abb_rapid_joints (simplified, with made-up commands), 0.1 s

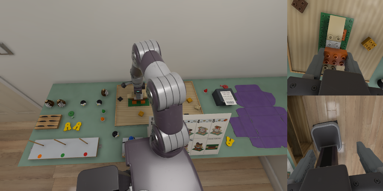R joints -5 -5 41 121 0 24 5, 306 -168 238, 0 0 -100, 0 -100 0, 94. L joints 100 31 46 79 1 23 -107, -4 573 111, 0 2 -100, -11 -99 -2, 47. Torso joints 805. Base. Head 81 57. Camera -49 68 868, 9 54 -84, 99 -16 0
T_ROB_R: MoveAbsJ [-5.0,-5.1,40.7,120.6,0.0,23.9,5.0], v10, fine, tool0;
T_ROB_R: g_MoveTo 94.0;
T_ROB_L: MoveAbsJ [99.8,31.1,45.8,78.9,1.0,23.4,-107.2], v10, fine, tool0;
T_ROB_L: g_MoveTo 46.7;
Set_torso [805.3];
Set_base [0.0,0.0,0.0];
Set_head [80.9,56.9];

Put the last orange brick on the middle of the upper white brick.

T_ROB_R: MoveAbsJ [-5.0,-5.2,40.6,120.6,0.0,24.1,5.0], v10, fine, tool0;
T_ROB_L: MoveAbsJ [99.8,30.8,46.0,79.3,1.1,23.1,-107.3], v20, fine, tool0;
T_ROB_L: g_MoveTo 59.7;
Set_base [-0.1,-0.1,0.0];
Set_head [80.7,56.8];
